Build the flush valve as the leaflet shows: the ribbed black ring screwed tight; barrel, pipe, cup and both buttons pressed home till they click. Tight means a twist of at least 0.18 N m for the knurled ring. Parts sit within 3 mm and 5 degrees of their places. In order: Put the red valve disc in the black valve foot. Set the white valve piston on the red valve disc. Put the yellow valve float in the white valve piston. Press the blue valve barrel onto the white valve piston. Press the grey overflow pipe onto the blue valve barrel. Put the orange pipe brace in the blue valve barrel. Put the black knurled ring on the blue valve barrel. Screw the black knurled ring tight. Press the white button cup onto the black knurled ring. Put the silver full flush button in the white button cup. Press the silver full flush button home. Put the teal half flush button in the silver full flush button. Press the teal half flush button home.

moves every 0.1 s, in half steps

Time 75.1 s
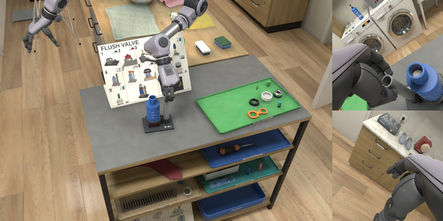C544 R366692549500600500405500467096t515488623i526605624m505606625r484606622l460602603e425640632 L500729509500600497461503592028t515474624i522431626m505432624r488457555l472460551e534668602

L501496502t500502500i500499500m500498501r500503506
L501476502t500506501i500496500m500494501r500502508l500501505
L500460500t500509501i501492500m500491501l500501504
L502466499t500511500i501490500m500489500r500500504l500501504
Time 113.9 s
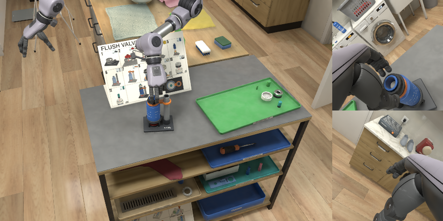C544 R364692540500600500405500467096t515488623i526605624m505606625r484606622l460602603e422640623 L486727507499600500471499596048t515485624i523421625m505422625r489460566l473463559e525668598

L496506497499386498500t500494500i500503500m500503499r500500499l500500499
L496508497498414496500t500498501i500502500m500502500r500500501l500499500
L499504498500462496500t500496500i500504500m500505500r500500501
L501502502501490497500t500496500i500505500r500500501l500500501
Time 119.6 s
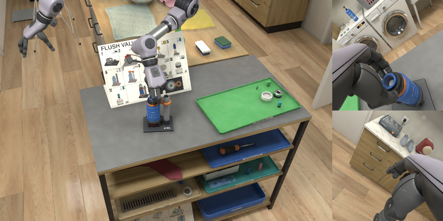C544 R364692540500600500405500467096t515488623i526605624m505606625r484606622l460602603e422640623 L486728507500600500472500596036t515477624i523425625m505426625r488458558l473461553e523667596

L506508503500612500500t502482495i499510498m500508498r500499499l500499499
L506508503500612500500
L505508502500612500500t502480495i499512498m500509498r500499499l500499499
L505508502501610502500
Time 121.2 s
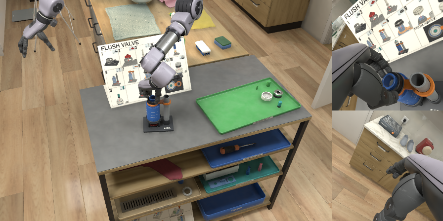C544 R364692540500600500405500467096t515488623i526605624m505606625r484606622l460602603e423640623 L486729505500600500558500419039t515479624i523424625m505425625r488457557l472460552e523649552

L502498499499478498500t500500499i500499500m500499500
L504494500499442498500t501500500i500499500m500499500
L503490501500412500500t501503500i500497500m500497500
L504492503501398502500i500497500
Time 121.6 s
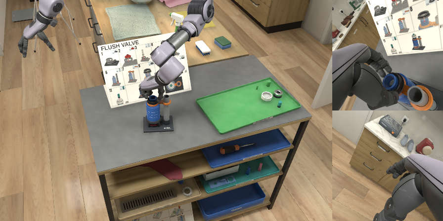C544 R364693540500600500405500467096t515488623i526605624m505606625r484606622l460602603e422640623 L487727506501600500589499455043t515480624i523421625m505423625r488457557l472460552e536657560

L501496502499394503500i500498500
L499500503498394501500t500503500r500502504l500502503
L499500503498392501500t500503500i500501500r500502506l501502505
L497500504496392502500i500502500r500502507l501502506
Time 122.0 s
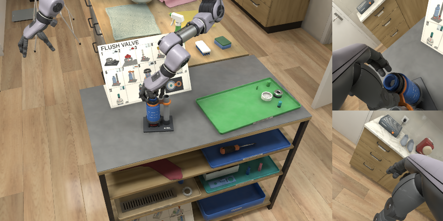C544 R364692540500600500405500467096t515488623i526605624m505606625r484606622l460602603e422640623 L487727506501600501595498531047t515483624i523420625m505421625r489459561l473462556e549665578

L498502501496394502500t500500501m500501500r500501506l500501505
L496506502496392502500t500498500i500501500
L496508502496404500500t500492500i500503500m500503500r500500501l500499500
L496506502496442500500t500498500i500503500r500500501l500500501
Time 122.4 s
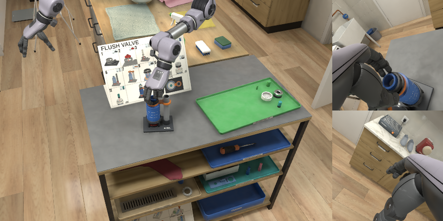C544 R364692540500600500405500467096t515488623i526605624m505606625r484606622l460602603e422640623 L487728507500600501550500587041t515480624i523423625m505423625r489460566l473462559e542669595

L497504499t500496500i500505500m500504500
L501502497499498498500t500498500i500505500m500499500
Lt500495499i500502500m500501500r500500499l500500499
Lt501486497i500505499m500505499r500500497l500500497
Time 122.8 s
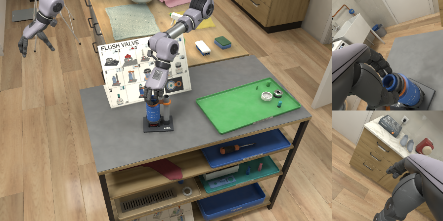C544 R364692540500600500405500467096t515488623i526605624m505606625r484606622l460602603e422640623 L486728506500600500547500588039t515479624i523425626m505424625r489460566l473462559e540669596

Lt502478494i499510498m500510497
Li499511498r500500497l500500497
L500502500500510500500t502478495i499513498m500510498r500500497
L503504501500548500500t501482496i499511498m500508498r500500497l500500498
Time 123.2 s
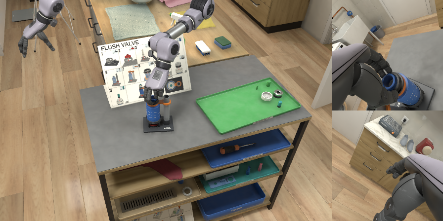C544 R364692540500600500405500467096t515488623i526605624m505606625r484606622l460602603e422640623 L487729506500600500554500584036t515477624i523425625m505426625r489460562l473462556e541669596

L503508501500586500500t501486497i499509499m500507499r500500497l500500498
L505508502502604499500t501483496i499510498m500508498r500500497l500500498
L505508502502608499500t502481495i499511498m500509498l500499498
L504508500502608499500t502479494i499513497m500510497r500499497l500499498
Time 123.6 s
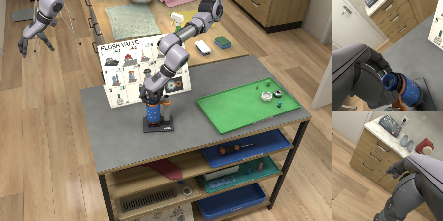C544 R364692540500600500405500467096t515488623i526605624m505606625r484606622l460602603e423640623 L487729506501600499597500524036t515477624i523425625m505426625r489460559l473462553e549666582

L504508500502606499500i499512498l500499498
L503508501504606500500l500499498
L503506501504608498500t501480495m500509498r500499499
L503508501502606499500t501482496i499511498m500508498r500498499l500499499
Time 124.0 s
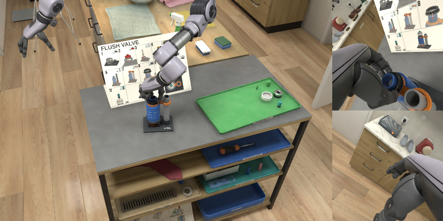C544 R364692540500600500405500467096t515488623i526605624m505606625r484606622l460602603e423640623 L487729506500600499585499448036t515477624i523425625m505426624r488459556l472461551e539659563

L503506501502596499500t501488498i499507499m500506499r500499500
L503502501504560498500t500496500i500502500m500502500r500501500
L503500501t501500500i500499500m500499500l500501501
L503500501501498497500t500500499
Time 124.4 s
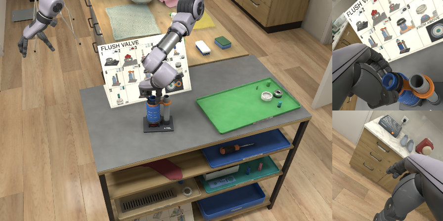C544 R364692540500600500405500467096t515488623i526605624m505606625r484606622l460602603e423640623 L487729505500600500562500421039t515478624i523423625m505424625r488459556l472461551e525650553

L501498502499480498500t500501500i500499500
L503494501499442498500t500501500m500499500
L503490501499408498500t500503500i500497500m500497500
L504492503500396500500i500497500
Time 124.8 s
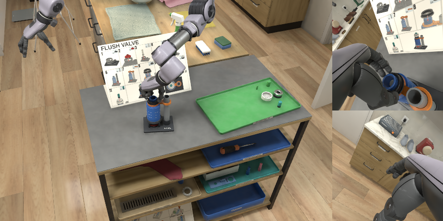C544 R364692540500600500406500467096t515488623i526605624m505606625r484606622l460602603e422640623 L487727505502600500592498460043t515480624i523421625m505422625r488459556l473461552e537658561

L499496503499392503500t500503500i500498500r500500502l500500501
L497500504497392504500t500503500r500501505l500501504
L497500504497390504500t500503500i500501500m500501500r500501505l500501505
L497500504499390503500r500501506l500501505
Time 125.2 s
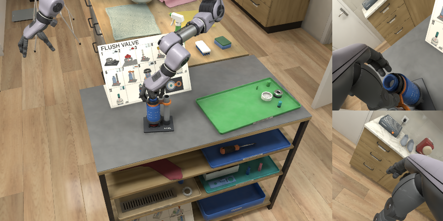C544 R364693540500600500405500467096t515488623i526605624m505606625r484606622l460602603e422640623 L487727506501600501592499538047t515483624i523421625m505422625r489460561l473462556e550666580

L496500502498392501500r500500505l500500504
L496500500497390499500r500500504
L496500500497392499500m500499501
L496500500497390499500
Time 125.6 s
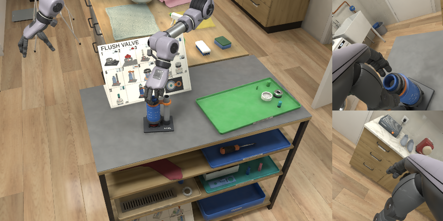C544 R364692540500600500405500467096t515488623i526605624m505606625r484606622l460602603e422640623 L487727506500600502535499594048t515484624i523421625m505421625r489460566l473462559e540669596

L496500500496392497500
L496498500496392497500
L495500498496390497500t500499501i500502500m500502500
L495506498499388498500t500497500m500502499
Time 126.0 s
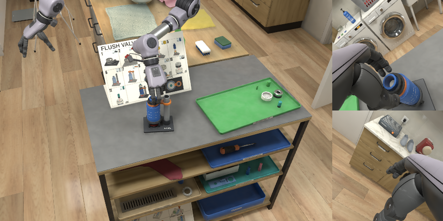C544 R364692540500600500405500467096t515488623i526605624m505606625r484606622l460602603e423640623 L486728506499600500456500590047t515484624i523422625m505422626r489460566l473462559e524668597

L496508497499400498500t501491500i500504500m500505499r500499498l500500498
L498504496498440496500t500498500m500503500r500500501l500501500
L499502498t500497500i499505500m500506500r500500501l500500501
Lt500502500m500499500
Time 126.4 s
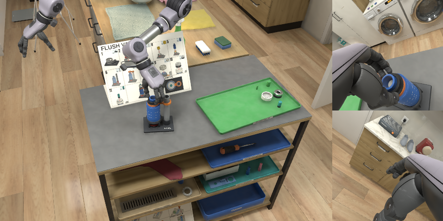C544 R364692540500600500405500467096t515488623i526605624m505606625r484606622l460602603e423640623 L486729506500600499427501568040t515480624i523425625m505426625r489460566l473462559e514664589

Lt501491498m500503499r500500499l500500499
Lt501482496i500507499m500506498r500500497l500500497
Lt502476494i499510498m500510497
L501502502500506500500t503473492i499514497m500513496r500500497l500500497
L501506502500536500500t504464487i498520495m500519494r500500497
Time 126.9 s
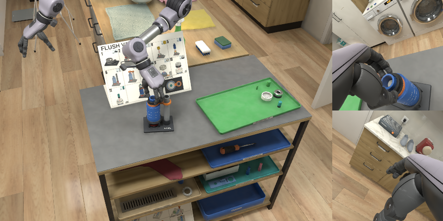C544 R364692540500600500405500467096t515488623i526605624m505606625r484606622l460602603e422640623 L486729506500600499428501570036t515477624i523426626m505426625r489460563l473462556e514664589

L504510503502564499500t505462485i498520494m500519493l500500498
L507516508502578499500t505461484i498522494m500521493r500500497l500500498
L508520511500580500500t505460484m500520493r500499497l500499498
L509524513500580500500l500499498
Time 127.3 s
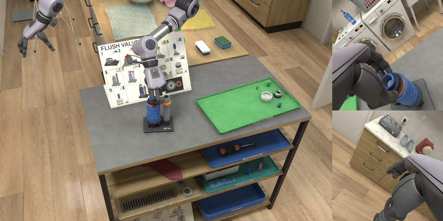C544 R364692540500600500405500467096t515488623i526605624m505606625r484606622l460602603e422640623 L486729506500600499474501597035t515477624i523427625m505427624r489460559l473462554e525668597

L510526515502580499500r500499497l500499498
L510526515504582498500
L510526515504582498500
L510526515504582500500r500499499l500499499
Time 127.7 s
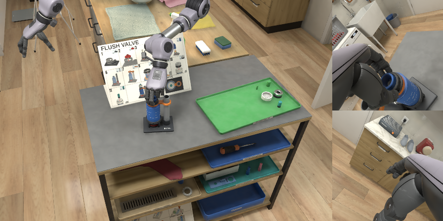C544 R364692539500600500405500467096t515488623i526605624m505606625r484606622l460602603e422640623 L486730506500600498534502594035t516476624i523426625m505427624r488459557l473461552e537670599

L509524516504576500500
L506524515504548498500
hold
hold
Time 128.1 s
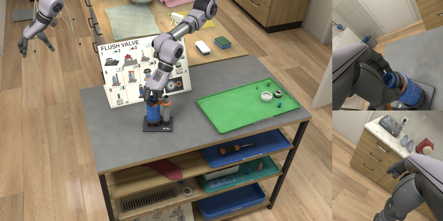C544 R364692539500600500405500467096t515488623i526605624m505606625r484606622l460602603e422640623 L487730507500600498564502577034t522476624i523426625m505428624r488458556l472460551e544669595

Lt500463485i498521494m500517494r500499500
L504522512504500498500t498481495i499510498m500508498
L504520512504498498500t499500500i500500501m500501500r500501500
L503516510504496498500t499501500i500499500m500499500r500501500
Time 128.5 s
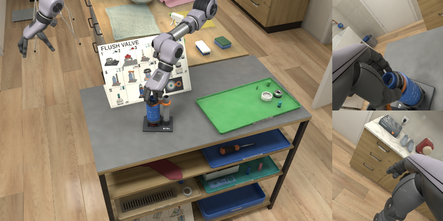C544 R364692539500600500405500467096t515488623i526605624m505606625r484606622l460602603e422640623 L487730507500600498563502578036t522477624i523424626m505428623r488458556l472460551e544669595

L501512506504494498500
L500506504504492498500t500501500i500500499m500499501
L498502501502492499500t500501500i500499500m500498501
L496498500502492499500t499505500i500495500m500494501r500500501l500500501
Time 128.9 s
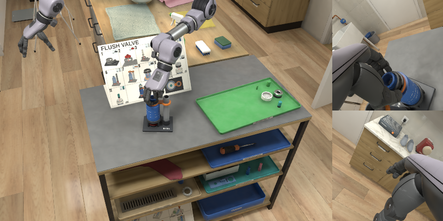C544 R364692540500600500405500467096t515488623i526605624m505606625r484606622l460602603e422640623 L487730507500600499558501581040t522480624i523423625m505426623r488458556l472460551e543669595

L496494497502494499500t496507500m500492502r500501505l500501504
L496492497t495506500i500498500m500493502r500502506l501502505
L501490497t495504500i500499500m500497501r500502506l500502506
L500476500t497505500i500496500m500496500r500501505
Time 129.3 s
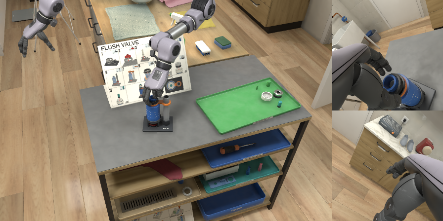C544 R364692540500600500405500467096t515488623i526605624m505606625r484606622l460602603e422640623 L486728506500600500556500583052t517486624i524419625m505419625r489460563l473463557e542669595

L503460501t498507500i501493500m500493500r500500504l500500503
L507462501500494500500t499507500
L519476506500482500500i500497500m500497500
L552482515500462500500
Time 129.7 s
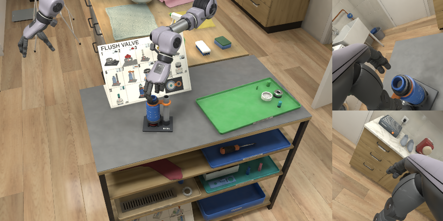C544 R364692540500600500405500467096t515488623i526605624m505606625r484606622l460602603e422640623 L489720507500600499548500588066t515493624i524413625m505412625r489460566l473462559e544669596

L586482524500446500500
L609488529500438500500
L616496533500438500500
L624502535500438500500
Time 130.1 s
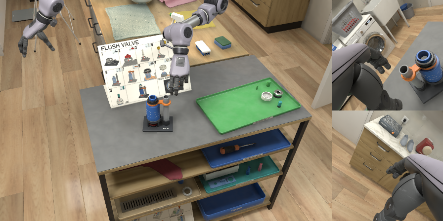C544 R364692540500600500405500467096t515488623i526605624m505606625r484606622l460602603e422640623 L513718514500600500505500600066t515494624i524413625m505412625r489460566l473462559e557669606

L625508537500440500500
L623512538499442498500
L620516537501444497500
L619520535502446499500
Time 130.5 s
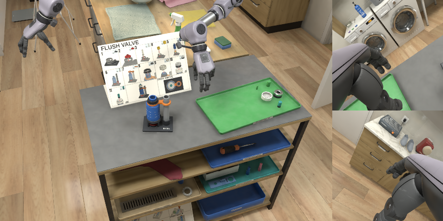C544 R364692540500600500405500467096t515488623i526605624m505606625r484606622l460602603e422640623 L539721522500600500462500593066t515494624i524413625m505412625r489460566l473462559e575663612

L619524535500446500500
L620526537499448498500
L621530539501450497500
L616532537502452499500
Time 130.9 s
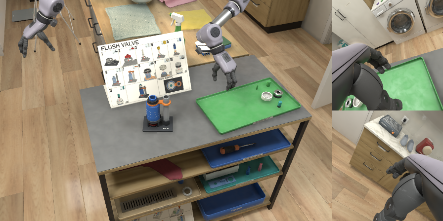C544 R364692540500600500405500467096t515488623i526605624m505606625r484606622l460602603e422640623 L565727530500600499431500572066t515494624i524413625m505412625r489460566l473462559e591654612

L616534537502454499500
L617536539500456500500
L614538538500460500500
L612540539502468499500
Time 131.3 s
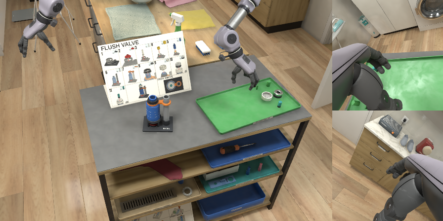C544 R364692540500600500405500467096t515488623i526605624m505606625r484606622l460602603e422640623 L590735538500600500411500547066t515494624i524413625m505412625r489460566l473462559e603644610

L610542538501478497500
L610548538499484498500
L605550539500488500500
L594552535500490500500
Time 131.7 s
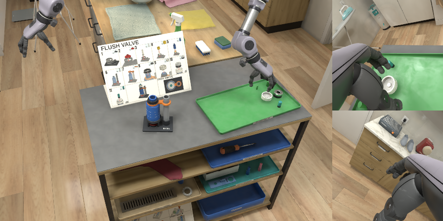C544 R364692540500600500405500467096t515488623i526605624m505606625r484606622l460602603e422640623 L614746547500600500407500536066t515494624i524413625m505412625r489460566l473462559e607639611

L583552532500492500500
L546532518500494500500
L517510507
L499500498
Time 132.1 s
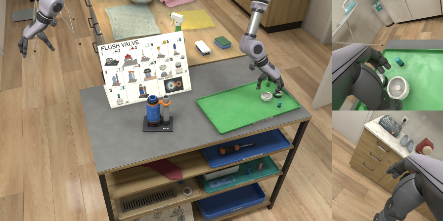C544 R364692540500600500405500467096t515488623i526605624m505606625r484606622l460602603e422640623 L623751550500600500405500532066t515494624i524413625m505412625r489460566l473462559e606641611

hold
L498502501t500499500i500501500m500501500
L501510502
L505520504t500498500i500502500m500502500
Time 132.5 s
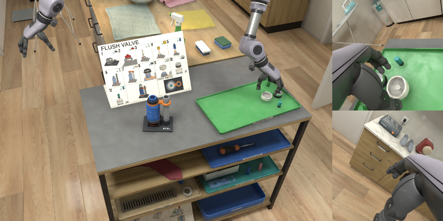C544 R364692540500600500405500467096t515488623i526605624m505606625r484606622l460602603e422640623 L623753550500600500405500532064t515493624i524413625m505413625r489460566l473462559e605642611

L504532503t500496500i500502500
L503538501t500498500i500502500
L500534500t500496500i500502500m500501500
L501526502t500491500i500505500m500504499r500500499l500500499
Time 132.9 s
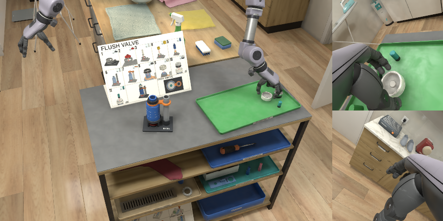C544 R364692540500600500405500467096t515488623i526605624m505606625r484606622l460602603e423640623 L623760551500600500405500532059t515489624i524416625m505415625r489460566l473462559e599648610

L500516500t500497500i500503500m500503500r500500501l500500501
Lt500496500i499505500m500505500
Lt500498500i500505500m500504500r500500501l500500501
Lm500505500
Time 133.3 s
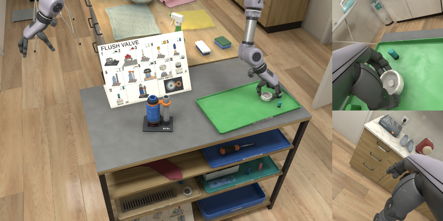C544 R364692540500600500405500467096t515488623i526605624m505606625r484606622l460602603e423640623 L623761551500600500405500532049t515485624i523421625m505420625r489460566l473462560e597650610

Lt500493500i500503500r500500499l500500499
Lt501482497i499508499m500507498r500500497l500500497
L500498500t502471493i499513498m500512497
L500486500502502499500t503467491i499517497m500515496r500500497
L495470498t503466490i498520496m500518495r500500497l500500498
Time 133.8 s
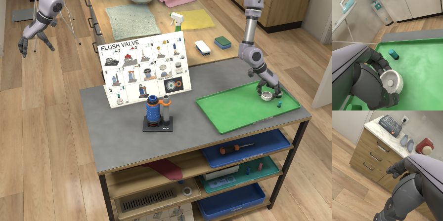C544 R364692540500600500405500467096t515488623i526605624m505606625r484606622l460602603e422640623 L623760551500600500406500533044t515481624i523422625m505422625r489460563l473462557e598649610

L479458491500506500500m500519495r500500497l500500498
L456452481500512500500t504466489m500518495r500500497l500500498
L427446471500520500500t504465489r500500497l500500498
L405442463500528500500
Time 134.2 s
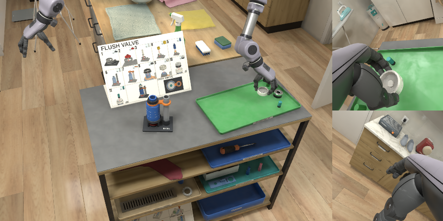C544 R364692540500600500405500467096t515488623i526605624m505606625r484606622l460602603e422640623 L614750547501600500409501541044t514482624i523423625m505423625r489460560l473462555e604643612

L397442461500532500500r500499497l500499498
L391442459500534500500
L391448459500532500500
L389452460501530502500t505465489r500499499l500499498
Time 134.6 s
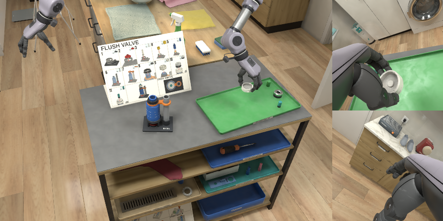C544 R364693540500600500405500467096t515488623i526605624m505606625r484606622l460602603e422640623 L591737538501600500421501562044t514482624i523423625m505423625r488459557l473461553e604643612

L388454461501530502500
L385454460500530500500
L386460462500530500500
L383462461499530503500
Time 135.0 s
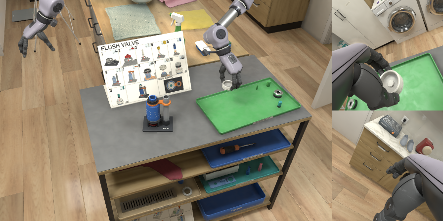C544 R364692540500600500405500467096t515488623i526605624m505606625r484606622l460602603e423640623 L566728530501600500437501578044t515482624i523423625m505423625r488458556l472461551e595651612

L384466463499528503500
L381468462500528500500
L382470464500528500500
L382474464501528502500
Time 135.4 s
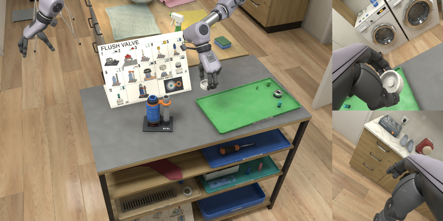C544 R364692540500600500405500467096t515488623i526605624m505606625r484606622l460602603e423640623 L540720522501600500455500589044t515482624i523423625m505423625r488458556l472461551e576663611

L381478465501528502500
L379480466500526500500
L380486467498526501500
L377490467498528501500
